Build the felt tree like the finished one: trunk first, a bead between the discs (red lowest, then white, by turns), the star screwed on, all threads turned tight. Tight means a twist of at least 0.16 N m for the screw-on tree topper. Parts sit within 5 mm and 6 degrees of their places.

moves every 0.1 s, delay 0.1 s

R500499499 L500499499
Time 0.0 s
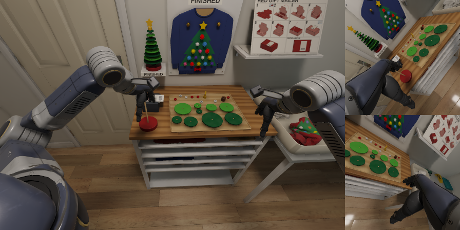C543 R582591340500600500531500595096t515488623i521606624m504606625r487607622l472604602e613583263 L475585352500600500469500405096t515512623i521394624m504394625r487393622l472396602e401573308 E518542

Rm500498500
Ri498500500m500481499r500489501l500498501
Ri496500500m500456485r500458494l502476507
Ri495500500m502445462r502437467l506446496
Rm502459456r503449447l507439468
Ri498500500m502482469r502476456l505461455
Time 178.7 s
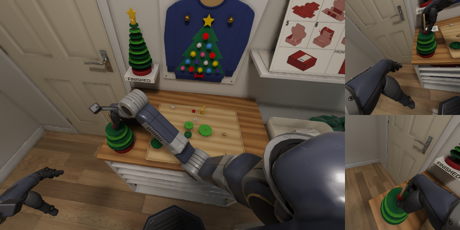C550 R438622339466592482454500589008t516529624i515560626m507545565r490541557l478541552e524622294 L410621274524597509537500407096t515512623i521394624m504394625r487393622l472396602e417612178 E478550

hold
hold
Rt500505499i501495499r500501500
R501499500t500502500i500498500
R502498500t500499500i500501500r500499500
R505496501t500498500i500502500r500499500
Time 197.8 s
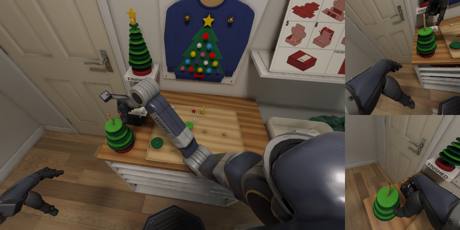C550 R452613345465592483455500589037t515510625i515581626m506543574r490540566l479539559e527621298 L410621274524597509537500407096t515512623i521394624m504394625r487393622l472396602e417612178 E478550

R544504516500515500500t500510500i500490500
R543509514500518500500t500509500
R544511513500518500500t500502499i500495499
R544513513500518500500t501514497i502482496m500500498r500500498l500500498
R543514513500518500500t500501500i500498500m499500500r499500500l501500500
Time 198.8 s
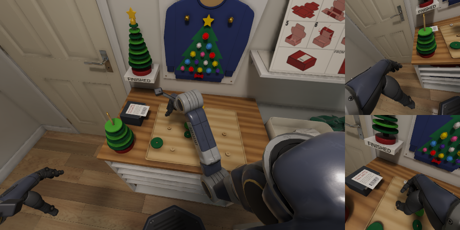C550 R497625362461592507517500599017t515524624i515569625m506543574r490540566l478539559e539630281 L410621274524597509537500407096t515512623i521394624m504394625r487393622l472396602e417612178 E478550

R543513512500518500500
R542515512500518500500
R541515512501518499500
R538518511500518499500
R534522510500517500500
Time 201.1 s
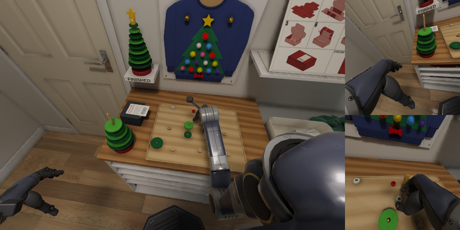C550 R535652375469593522558500581019t515523624i515571625m506543574r490540566l478539559e544633268 L410621274524597509537500407096t515512623i521394624m504394625r487393622l472396602e417612178 E478550

R500501501499490497500
R500500501498490497500
R500500501498490497500
R499501500499490497500
R499501500499490497500
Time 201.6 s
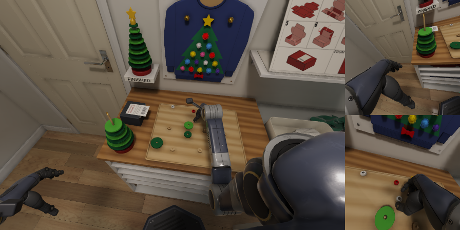C550 R534653375471595514542500591019t515523624i515571625m506543574r490540566l478539559e544633270 L410621274524597509537500407096t515512623i521394624m504394625r487393622l472396602e417612178 E478550

R499501501499491497500
R500502501499493498500
R500508499499496499500
R501513499
R501510499
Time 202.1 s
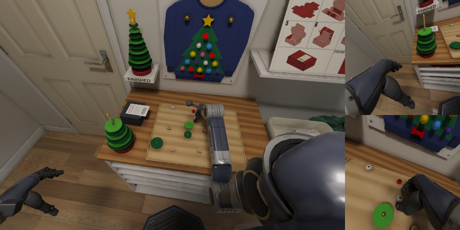C550 R534656375474596508530500595019t515523624i515571625m506543574r490540566l478539559e544632272 L410621274524597509537500407096t515512623i521394624m504394625r487393622l472396602e417612178 E478550

hold
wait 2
R501500499t500505500i500495500
R502501499
Rt500505500i500495500
Rt500504500i500495500
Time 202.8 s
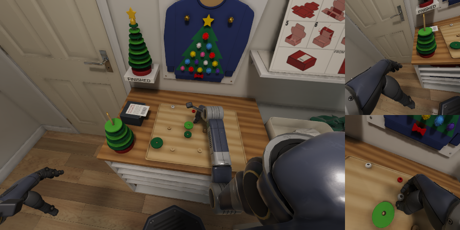C550 R534658375474596508530500595014t515526624i515567625m506543574r490540566l478539559e544633271 L410621274524597509537500407096t515512623i521394624m504394625r487393622l472396602e417612178 E478550

R501499499t500504500i500495500
Rt500504500i500495500
Rt500501500i500498500
Rt500505498i501494498m500500499r500500498l501500499
Rt500506498i501493497m500500497r500500497l501500497
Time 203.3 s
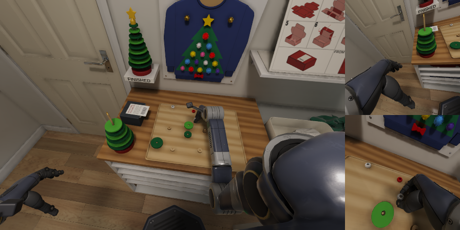C550 R535658375474596508530500595009t515529625i515563626m506543574r490540566l478539559e544633271 L410621274524597509537500407096t515512623i521394624m504394625r487393622l472396602e417612178 E478550

Rt500508498i501492498
R500495499m500500497r500500497l501500497
R500489499m500500497r500500497l500500498
R497474498t501508498m500500497l500500498
R493461497t501507498m500500497r500500497l500501498
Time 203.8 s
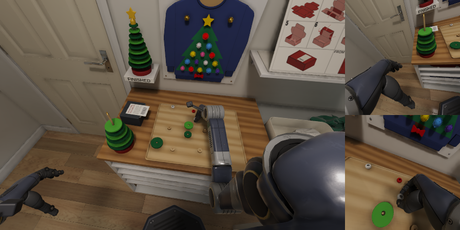C550 R534655375474596508530500595007t515530624i515561626m506544570r490540562l479539556e544633272 L410621274524597509537500407096t515512623i521394624m504394625r487393622l472396602e417612178 E478550

R486456494500498500500e502497517
R478456490500495500500m500500497r500501498l500501498
R470462487500492500500
R463468485500488500500
R459473484499486500500t501507499m500501498r500501499l500501499
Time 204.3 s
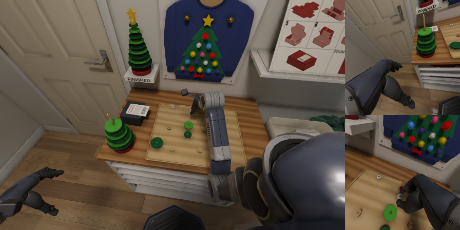C550 R522632370473596507522499598007t515530624i515561626m507544566r490541559l479540553e543630281 L410621274524597509537500407096t515512623i521394624m504394625r487393622l472396602e417612178 E478550

R458476483499487501500
R458477483500487501500
R458477483500487500500
R457477482500487500500
R457477482500487501500
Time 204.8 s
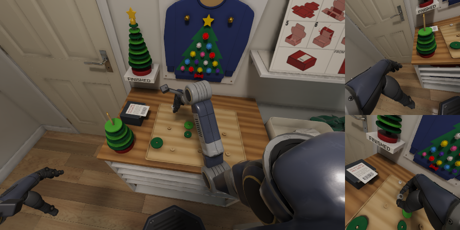C550 R501620362473596500499500600008t515530624i515561626m507545564r490541558l478541552e540628288 L410621274524597509537500407096t515512623i521394624m504394625r487393622l472396602e417612178 E478550

R458477483500487501500
R458477483500487500500
R457477483499487500500
R458477483499487500500
R458477482500487501500
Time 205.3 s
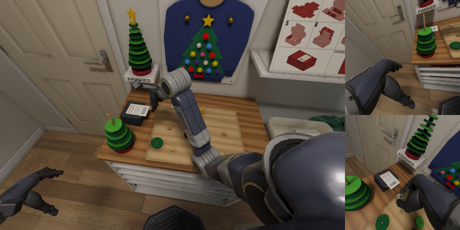C550 R474606351474596492472500596008t515530624i515561626m507545564r490541558l478541552e528619301 L410621274524597509537500407096t515512623i521394624m504394625r487393622l472396602e417612178 E478550

R457478482500488501500
R457481482500490500500
R458484483500493500500
R467490486
R477494490500499501500
